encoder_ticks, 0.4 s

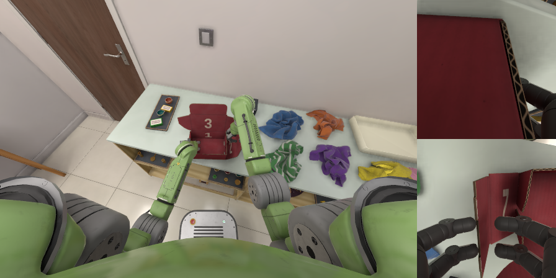R joints -9 -17 84 40 43 -135 -30, 507 -162 125, 3 -12 -99, 5 99 -12, 20, tips 18 -19 130, 18 17 129, -18 17 129, -18 -18 130. L joints -19 -25 40 84 6 -75 -48, 533 107 22, 61 4 -79, -1 100 3, 4, tips 19 13 130, 18 -8 130, -18 -8 130, -18 13 130. Torso joints 727. Base. Head 0 57. Camera 102 0 760, 54 0 -84, 0 -100 0
1947,1853,3005,2506,2537,515,1701,20,18,-19,130,18,17,129,-18,17,129,-18,-18,130,1837,1762,2507,3003,2121,1190,1502,4,19,13,130,18,-8,130,-18,-8,130,-18,13,130,727,0,0,2048,2049,2700

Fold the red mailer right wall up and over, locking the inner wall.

2132,1796,3008,2573,2641,561,1527,24,18,-20,130,18,21,130,-18,20,130,-18,-20,130,1837,1761,2505,3004,2117,1195,1502,0,18,0,122,18,12,116,-19,11,116,-19,-9,114,727,0,0,2048,2048,2701
